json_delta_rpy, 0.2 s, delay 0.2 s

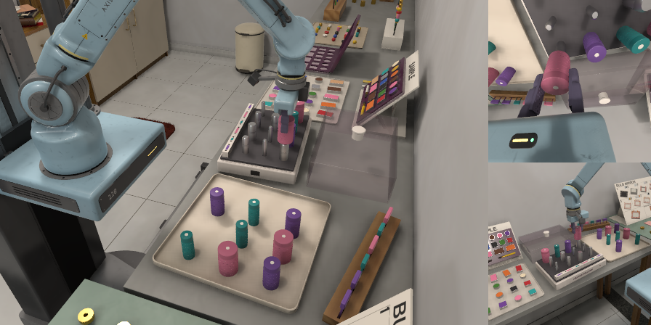R 524 220 152, 1 0 -100, -7 100 0, 36. Camera 692 -574 633, -26 75 -61, 94 33 0

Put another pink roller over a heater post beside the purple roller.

{"arm": {"position": {"x": -0.1, "y": -0.1, "z": -23.0}, "grip": 0.01}}
